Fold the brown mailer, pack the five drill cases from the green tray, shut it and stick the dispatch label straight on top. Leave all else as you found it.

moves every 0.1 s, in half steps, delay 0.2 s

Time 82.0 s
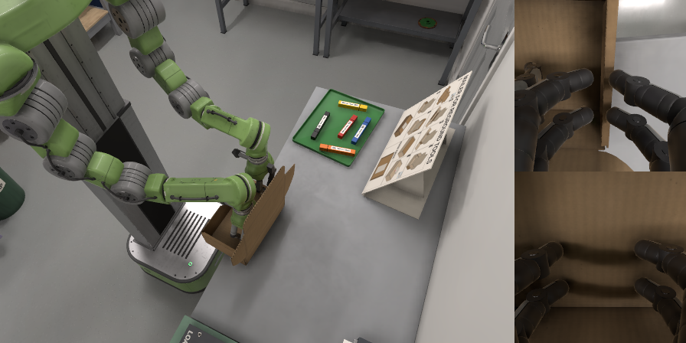C556 R473775376501600501549499587057t518462646i518536647m482538647r482463646e396715386 L485756406500600500552500585010t518513646i518487647m482487647r482513647e430708458

Ri500504501r500490502 L498530499t500496500i500505500m500506500r500496500
Ri500505500 L496534499t500496500i500505500
Lt500496500r500499502
Rt500501500m500499500r500493501 L495522495r500500503
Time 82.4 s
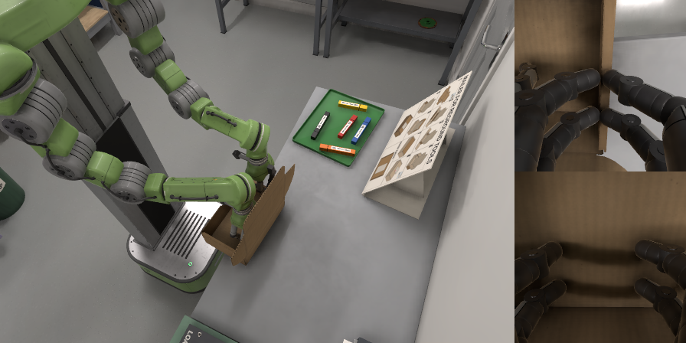C556 R473775376502600500549499587058t518462646i518536647m482538646r482460646e396715386 L485758406502600500552499585000t518508646i518492647m482493647r482507645e430709458

Ri500505501 L495506495i500502499e502504499
Rr500494501 L495490495t500506500i500494499m500494499r500507503e503498497
Ri500506501 L495474495t500512499i500489499m500489499r500514502e503492497
Ri500506502m500500501r500495502 L510470515t500505499i500496499m500495499r500506501
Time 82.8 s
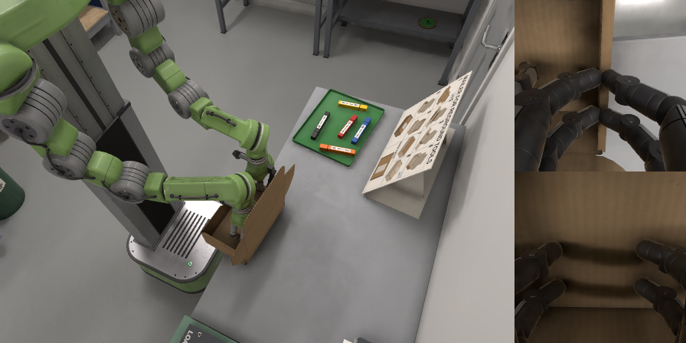C556 R473775376501600499549500587058t518462646i518537646m482538646r482460647e396715386 L485758406502600500552499585000t518508647i518494648m482494648r482507645e430709458

L535484553t500505500i500493500m500493500r500506500
Rm500499501 L555498579t500507500i500491500m500491500r500507500
L566504584t500513500i500485500m500485500r500512499
Rr500494501 L572506580t500517500i500482500m500482500r500516500
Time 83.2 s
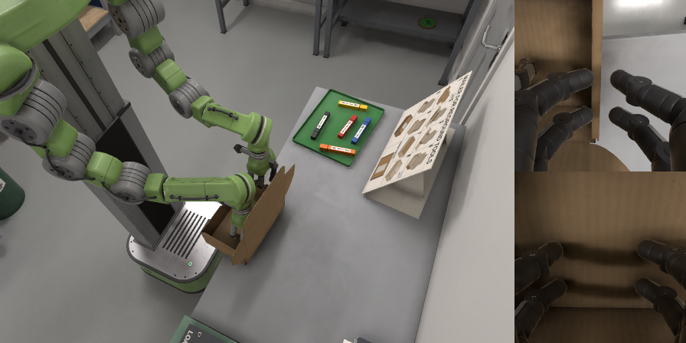C556 R473775376501600500549500587060t518463646i518538646m482539647r482461647e396715386 L488754411501600500552500585012t518515646i518487646m482486647r482516647e431708459

Rr500495501 L576506571t500518500i500481500m500481500r500518500
Rm500499500 L586506550t500514500i500485500m500485500r500515500
L595508526
Rr500496501 L582506487
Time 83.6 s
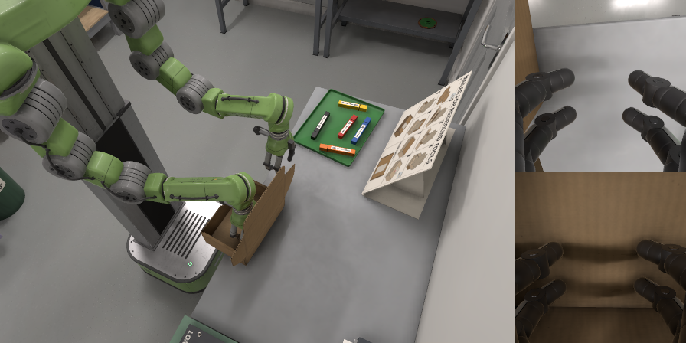C556 R473775376501600500549500587059t518463646i518537647m482538647r482461647e396715386 L501754426500600499552501585043t518530647i518471647m482471647r482529647e437708463

L551504443
Rr500497501 L506500433
L460500456
Rr500498501 L430500483
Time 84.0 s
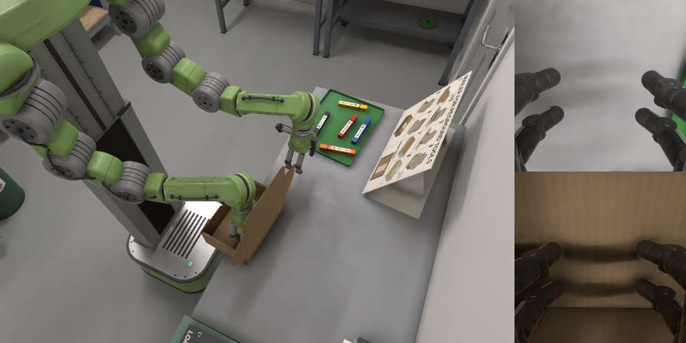C556 R473775376501600500549500587058t518463646i518537647m482538647r482460647e396715386 L519756427499600500552501585065t518541646i518460647m482459647r482540647e450704459

L418500496e437530518
Ri500506501r500498501 L421500487e444526514
Rm500498499 L428502466m500498499
Rr500499501 L445500444
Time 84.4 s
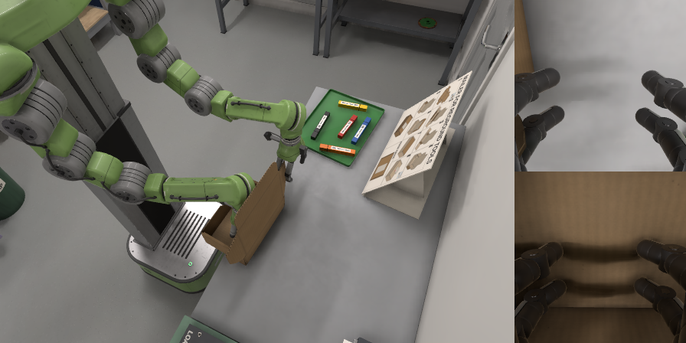C556 R473775376501600500549500587059t518463646i518537647m482538647r482461647e396715386 L507756421501600500552500585065t518541646i518459647m482461647r482541647e441707459

L467500425m500497499
Rm500501500r500500501 L495500418m500496499
L520500420m500496500
L507498450
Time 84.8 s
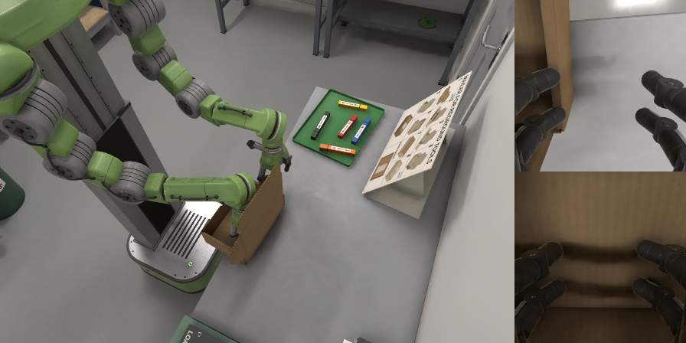C556 R473775376501600500549500587059t518463646i518538646m482536646r482461646e396715386 L496756412501600500552500585066t518541646i518459647m482461646r482541647e436708457

Rr500500502 L461498500m500496500
Ri500505502r500500502 L423500539m500495500
L412502557m500498500
L433502548m500500501
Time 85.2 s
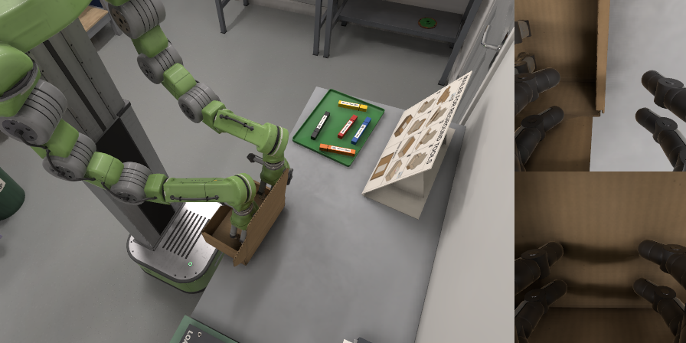C556 R473775376501600500549500587060t518463646i518539646m482537646r482462646e396715386 L494756402500600500552500585066t518541646i518459647m482459646r482541647e438706452

L466502524m500502500
hold
Ri500504501r500500501
Lm500501500
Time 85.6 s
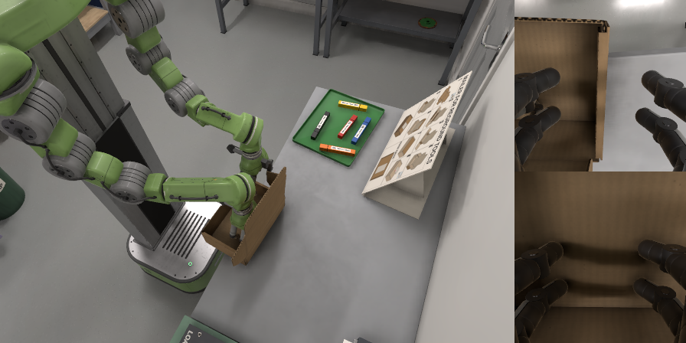C556 R473775376501600500549500587060t518463646i518538647m482537646r482462647e396715386 L481756411501600499552500585066t518541646i518459647m482457647r482541647e426710462

hold
hold
L501500502
hold
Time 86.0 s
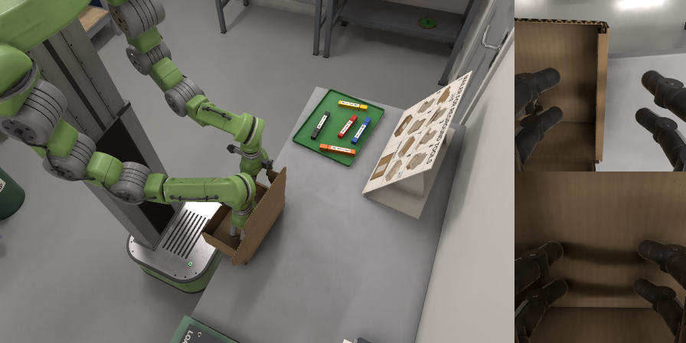C556 R473775376501600500549500587060t518463646i518539647m482537646r482462647e396715386 L481756411500600500552500585066t518541646i518459647m482459646r482541647e426710462

Ri500503501
L500502500
hold
R492518500r500501500
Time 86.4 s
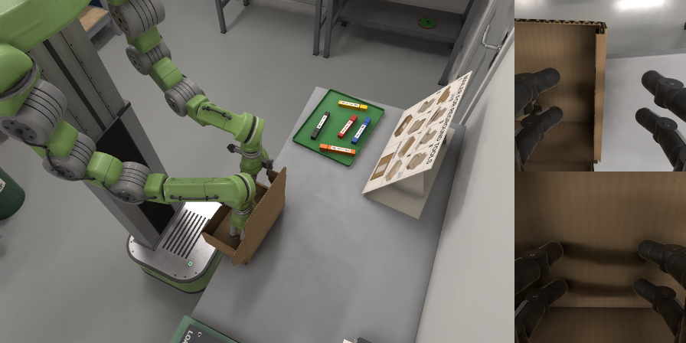C556 R473775376501600500549500587060t518463646i518538647m482537646r482462647e396715386 L481756411500600500552500585066t518541646i518459647m482459646r482541647e426710462

R492494500
R488466499
R471432492i500500501
R447416488t500496500i500501499m500504500r500497500 L493496496t500497500i500503500m500503500r500497500
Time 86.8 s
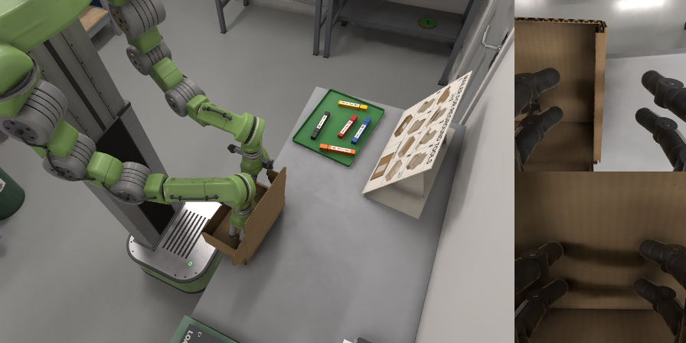C556 R472774376500600500549500587062t518463646i518540647m482537646r482462647e396715386 L481756411500600500552500585066t518541646i518459647m482459646r482541647e426710462

R432414482i500500499 L470490465t500492500i500508500m500508500r500492500
R431422473t500497500 L451486429t500488500i500512500m500512500r500488500
R436452445499502502500 L449492405500502500500t500499500i500502500m500502500r500498500
R441486420 L459506400t500495499i500508499m500508499r500492499
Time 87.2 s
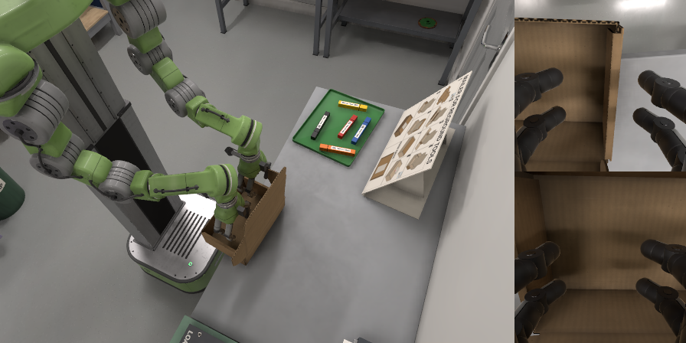C556 R464759373501600500549500587065t518460646i518541647m482540646r482461647e388713386 L479756408500600500552500585060t518538647i518462647m482461646r482538647e426709461

R445502404 L482536408t500496500i500504500m500503500r500496500
R446504402499502502500 L502564424t500496499i500505499m500505499r500495499
R450504401 L518582449t500493499i500510498m500510498r500490498
R456504401499502502500 L523584469t500500501i500501500m500501500r500499500
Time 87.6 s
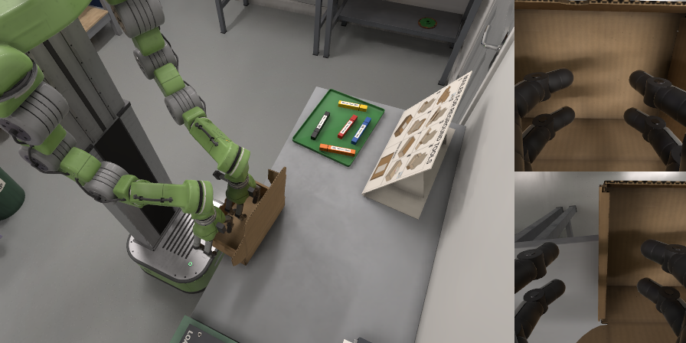C556 R450754356501600500550499587066t518459646i518541647m482541646r482460647e381711384 L471760386500600501553499585042t518529646i518471646m482470646r482529646e428707450

R468504396498504501500 L520572487t500496500i500506499m500505499r500494499
R483504394 L511552497t500502501i500496501m500497501r500504501
R511506399 L506528502t500501500i500497501m500498501
R540506414498502501500 Lm500496502
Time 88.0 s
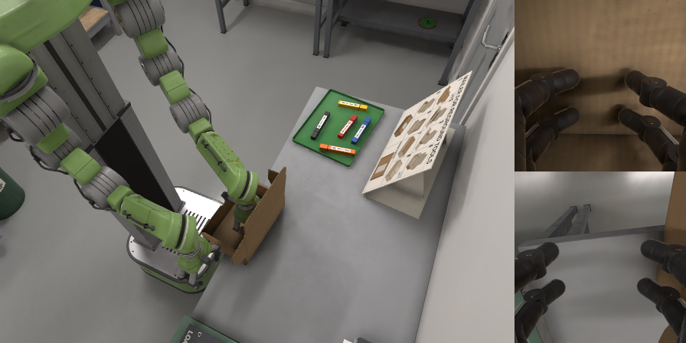C556 R443755337501600501551499586066t518459646i518541647m482541646r482460647e380710380 L475774379499600501553499585036t518527646i518475646m482474645r482525646e432708443

R569504452 Li500495502r500505502
R580502497498502499500 Lt500503501i500494502m500495502r500505502
R546500537 L500518506i500493502m500494502r500506502
R500500560 Li500492502r500506502
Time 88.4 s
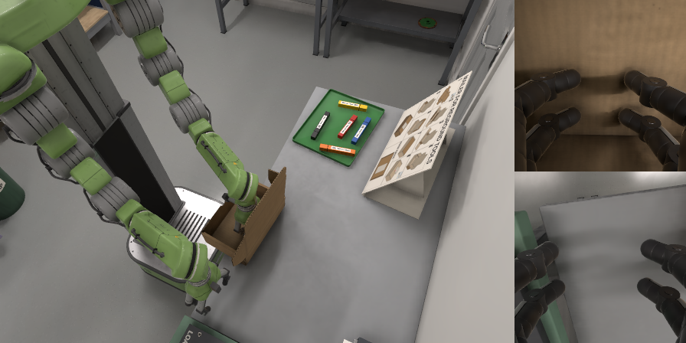C556 R452756321499600500553500585066t518459646i518541647m482541646r482460647e392707368 L476776379500600500553500585034t519527646i518476645m482476645r482525646e433708443

R472500573m500500501 Lt499503502i500492502m500493502r500506502
R469500576 Li500491502r500507502
R487500577e465506538 Lm500492502
R510502577e484500529 Li500492502r500507502e499512504
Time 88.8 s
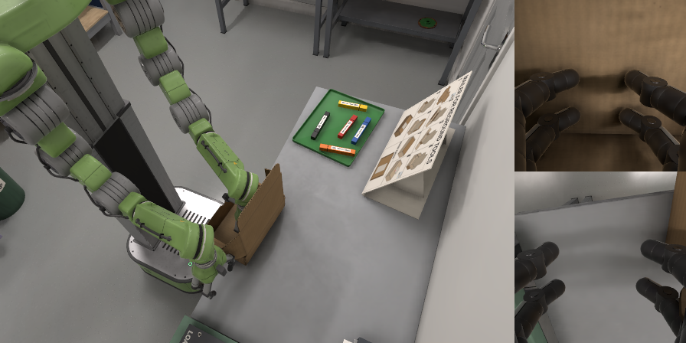C556 R452756333500600499553500585066t518459646i518541647m482540647r482460647e390709373 L476775379501600500553500585036t519527646i518475646m482474646r482526646e433708443

R538500566m500502500 Li500492502m500493502
R560502554 Lm500493502
R578498527m500503499
R572500511
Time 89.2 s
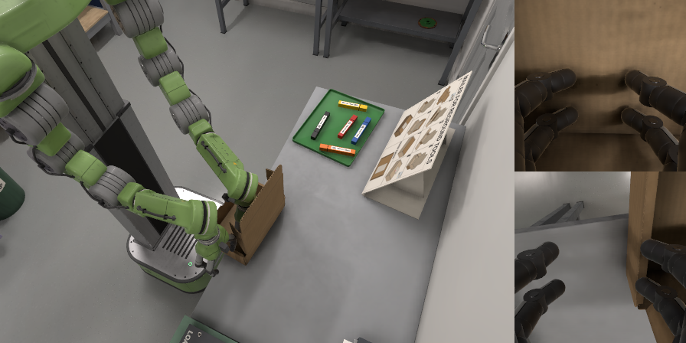C556 R455756347500600500553500585066t518459646i518541647m482540647r482460647e386710379 L476775379501600500553500585039t518527647i518472646m482473647r482528647e433709442

R518498524 Lt500503501r500506501
R454500546 Li500494502
R417500554 Li500495502
R414500549 Lt500504500
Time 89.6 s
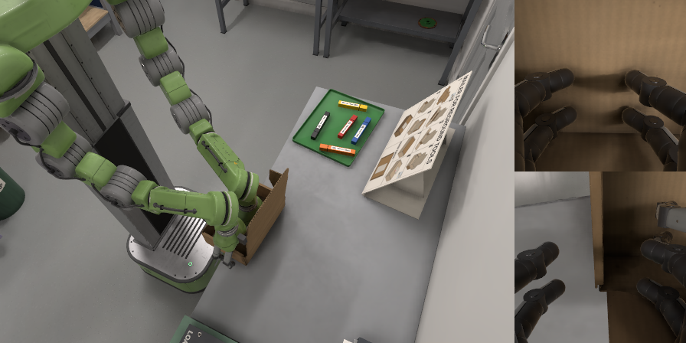C556 R463756353500600500553500585066t518459646i518541647m482541646r482460647e395709379 L476775378500600500553500585040t518527647i518471647m482472647r482528647e433709443

R445500528
R478502511m500499500 Li500496501
Lr500504501
Lt500501500
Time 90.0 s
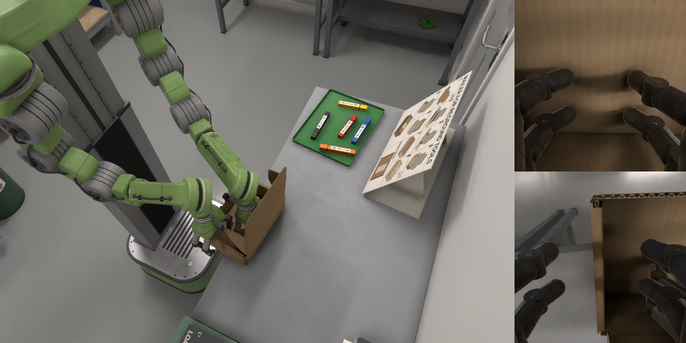C556 R450756361501600499553500585066t518459646i518541647m482542646r482460647e379712385 L476775378500600499553501585042t518530647i518471647m482471647r482529647e433709443

Lt500498500i500503500m500504499r500497500
Lt500493499i500510498m500510498r500490498
Lt500489497i500516496m500516495r500485496
Lm500513496
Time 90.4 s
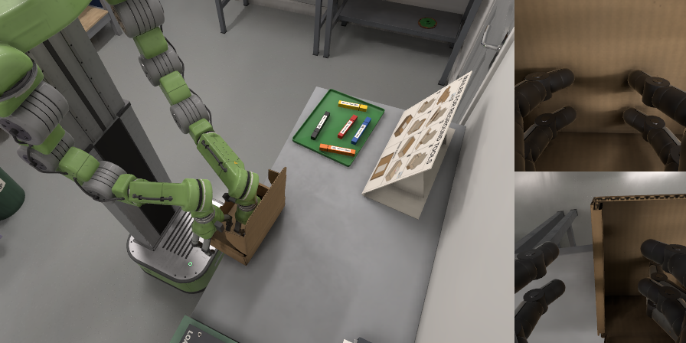C556 R449756361500600500553500585066t518459646i518541647m482541646r482460647e379712385 L476775379500600499553501585043t518530647i518471647m482472647r482529647e433709443

R487494478 L497508503499500498500t500492498i500508498m500505498r500494498
R469488448 L497494497492498492500t500501502i500490503m500489503r500510503
R455484428 L509490488486498484500t500505503m500487504r500512504
R452482425t500499500i500501500m500501500r500498500 L528492483484498477500t500507503i500489503m500489503
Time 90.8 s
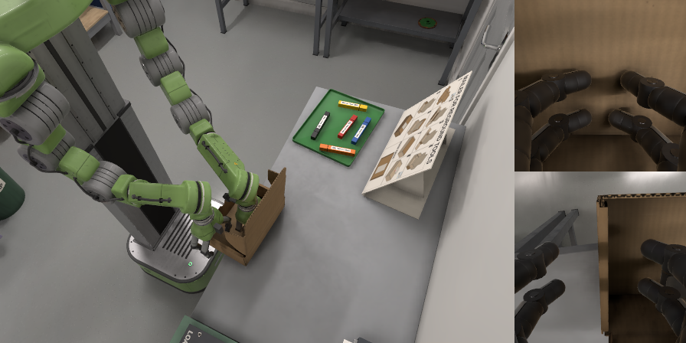C556 R448755358500600500553500585066t518459646i518541647m482541646r482460647e378712385 L476776379502600500553499585021t518522644i518485643m482485643r482516643e433709443

R452482427t500493500i500507500m500506500r500493500 L545498481489498480500t500503501
R451484429t500488500i500512500m500512500r500487500 L559502481494494490500t500501500i500498500r500502500
R454484427498496499500t500484500i500516500m500516500r500484500 L567502481497490497500
R454482427497492495500t500485500i500518499m500518500r500482499 L567502481498490499500i500499500
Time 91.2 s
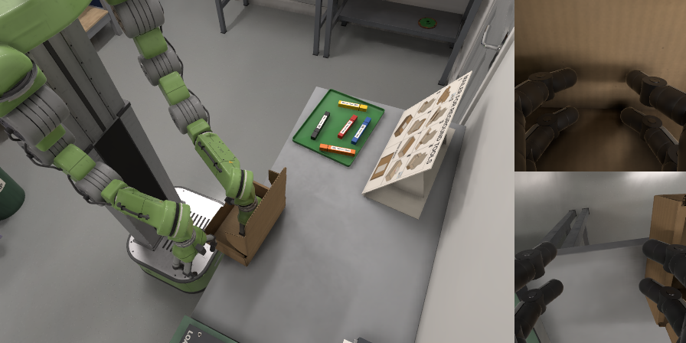C556 R439752344501600500553499585069t518458647i518542647m482543646r482458647e376710383 L481774375514599492552500585038t519528647i518473647m482473647r482527647e431711445

R451482431494484490500t500484500i500519499m500518500r500482499 L567502481499492498500
R446480431492478485500t500486501i500517500m500517500r500483500 L562502484501492498500
R444480433490474483500 L520482503500494500500m500499500
R444478433490472483500t500495500i500505500r500495500 L465454530499496502500i500498501r500501500
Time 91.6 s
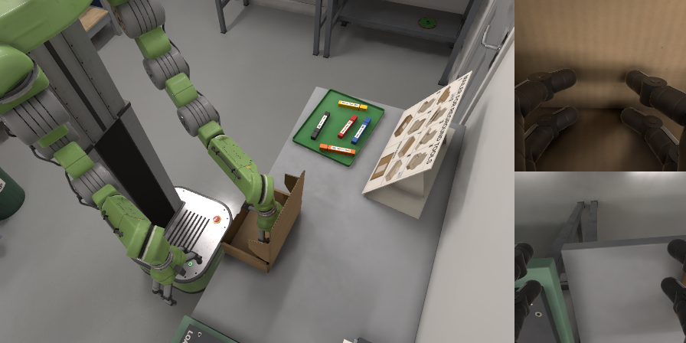C556 R428748327507600499545498589115t519435647i518566646m482566647r482434647e374708381 L497774370515599492546500589038t519527647i518473646m482472647r482527647e440705437

R443476437492472483500t500495499e491488489 L439428550501498504500i500499500e469522531
R442474439492474483500t500497499 L441414563503500505500
R458482455492482490500 L461416574503500505500i500501500
R482494483495492496500 L482428588505500505500
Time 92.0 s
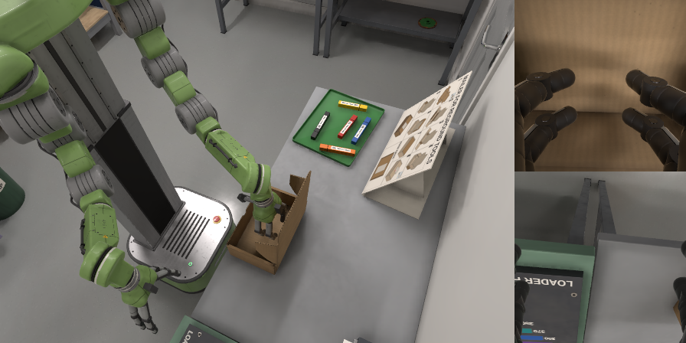C556 R417744312520598496526498596126t519426647i518574647m482574646r482426647e371707380 L492764376513599494543500590040t519528647i518472647m482472647r482528647e438706440

R499496498 L507442597504500507500m500501500
L524460608504500507500
L538480612504498507500
L547492610504494507500
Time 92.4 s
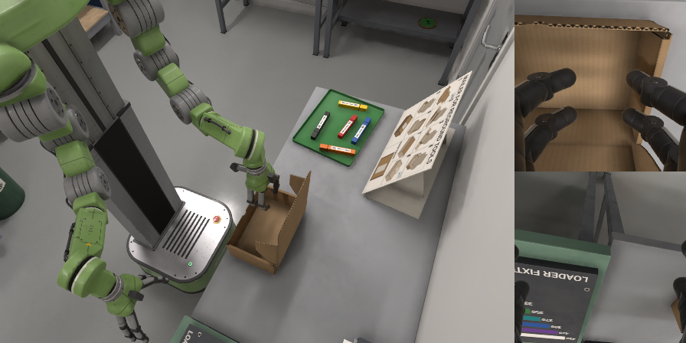C556 R413742307524597495520500598126t519426647i518574647m482574647r482426647e370706378 L489750395510599495543500590040t519528647i518472647m482472647r482528647e432707452

L549500609504490507500
L549504609504486507500
L546508604504482507500
L543510595504482507500e523502521
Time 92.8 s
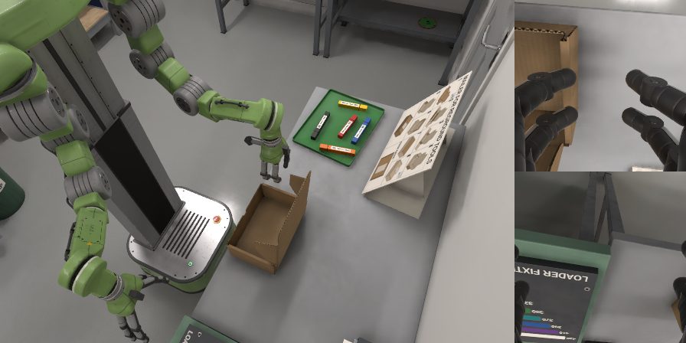C556 R413742308524597495521500598126t519426647i518574647m482574647r482426647e370706378 L499749417505600497538501592039t519528647i518472647m482472647r482528647e434707460

L530508566505488505500
L512504530
hold
R498500501
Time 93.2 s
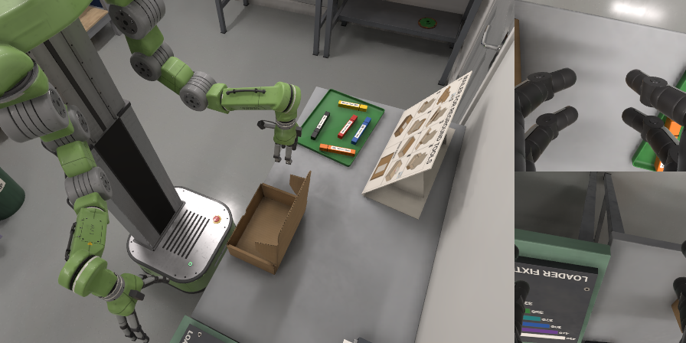C556 R413742308524597495521500598126t519426647i518574647m482574647r482426647e370707378 L506751434500600499529501596039t519528647i518472647m482473647r482528647e438707465

hold
hold
hold
L498498501
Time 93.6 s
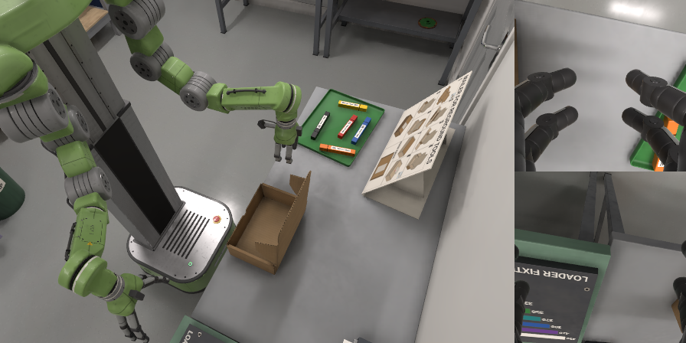C556 R413742308524597495521500598126t519426647i518574647m482574647r482426647e370707378 L506751434500600500529500596039t519528647i518472647m482473647r482528647e438707465

hold
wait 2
B503505500
B510515500
B518529500
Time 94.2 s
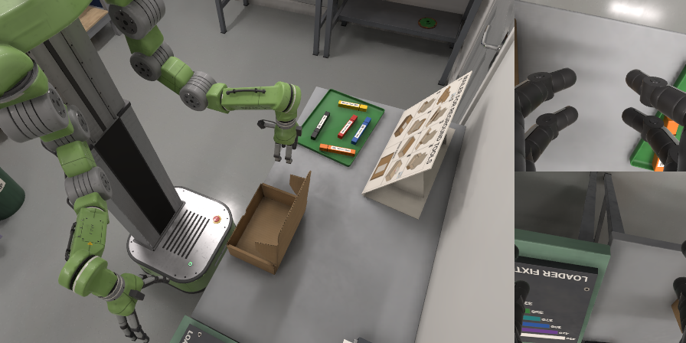C556 R413742308524597495521500598126t519426647i518574647m482574647r482426647e370707378 L506751434500600500529500596039t519528647i518472647m482473647r482528647e438707465

B525540500
B529547500
B530548500
B528544500
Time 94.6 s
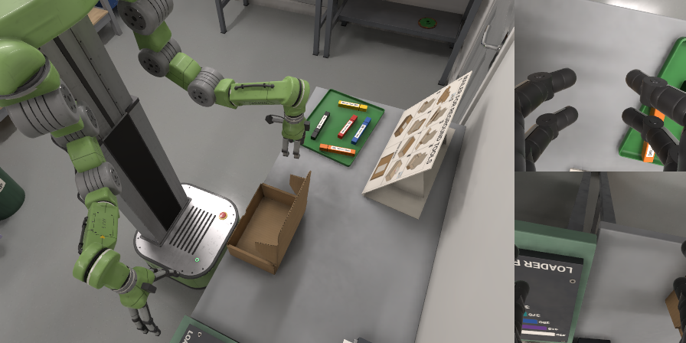C556 R420743312524597495521500598126t519426647i518574647m482574647r482426647e381707385 L513750438501600501529499596039t519528647i518472647m482473647r482528647e449707472

B523535500
B514522500
B505509500
hold
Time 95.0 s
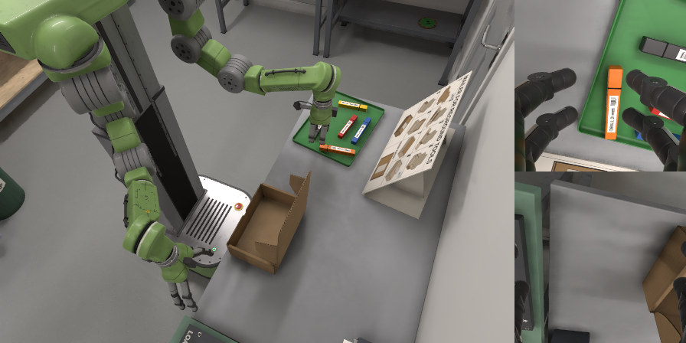C556 R444742327523597494521501598126t519426647i518574647m482574647r482426647e399707396 L536752453499600500529501596039t519528647i518472647m482473647r482528647e467707483

hold
hold
hold
hold
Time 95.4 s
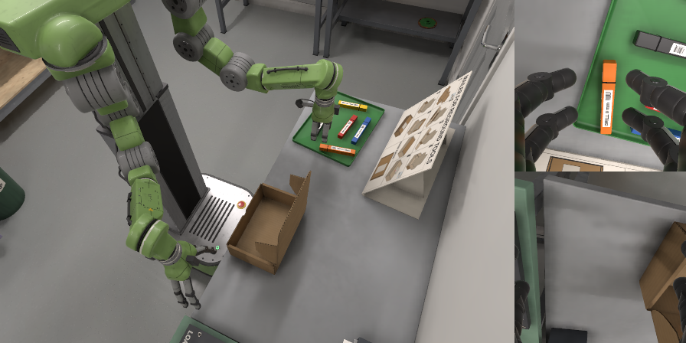C556 R443742327524597495521500598126t519426647i518574647m482574647r482426647e401707398 L536750453500600500529500596039t519528647i518472647m482473647r482528647e469707485

hold
hold
hold
L496496501
